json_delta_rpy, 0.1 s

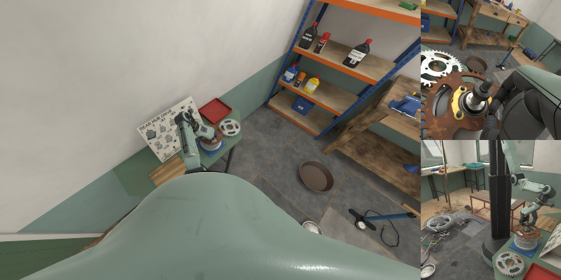R 636 -18 142, 13 -5 -99, -22 -98 2, 0, tips 22 41 129, 24 69 131, 8 53 82, -13 49 73. Base. Head -3 58. Camera 99 -3 973, 53 -3 -85, -5 -100 0

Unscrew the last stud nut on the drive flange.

{"arm": {"position": {"x": 0.9, "y": -0.8, "z": 0.2}, "rotation": {"roll": -0.4, "pitch": -0.1, "yaw": 9.2}}}
